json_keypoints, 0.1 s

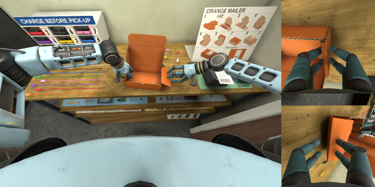R 473 -195 903, 19 72 -67, 1 68 74, 38, tips 18 -27 131, 19 27 131, -19 27 131, -19 -26 131. L 500 74 891, 26 -18 -95, 18 97 -13, 3, tips 19 9 130, 19 -10 130, -19 -10 130, -19 9 130. Base. Camera 118 -3 1352, 48 -1 -88, -2 -100 0
{"right": {"points": [450.1, -281.5, 982.6, 472.9, -214.5, 881.5, 473.6, -175.4, 924.0], "thumb": [18.1, -26.6, 131.3], "index": [18.6, 27.4, 131.1], "middle": [-18.6, 26.8, 131.0], "ring": [-18.6, -26.4, 130.8]}, "left": {"points": [469.0, 95.5, 1004.9, 501.7, 85.3, 889.3, 497.5, 62.8, 892.4], "thumb": [18.8, 9.1, 129.7], "index": [18.6, -10.2, 129.9], "middle": [-18.6, -10.5, 130.1], "ring": [-18.6, 8.9, 130.3]}, "base": [0.0, 0.0, 0.000]}

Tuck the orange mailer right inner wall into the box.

{"right": {"points": [449.6, -263.5, 979.5, 472.6, -193.7, 880.3, 472.7, -155.6, 924.1], "thumb": [18.1, -26.8, 131.3], "index": [18.6, 27.5, 131.2], "middle": [-18.6, 26.3, 131.2], "ring": [-18.6, -26.7, 130.8]}, "left": {"points": [469.0, 95.9, 1001.1, 500.8, 84.2, 885.6, 497.1, 64.8, 888.2], "thumb": [18.9, -9.0, 120.6], "index": [18.6, 17.9, 112.4], "middle": [-18.6, 18.7, 111.7], "ring": [-18.6, -20.8, 110.6]}}
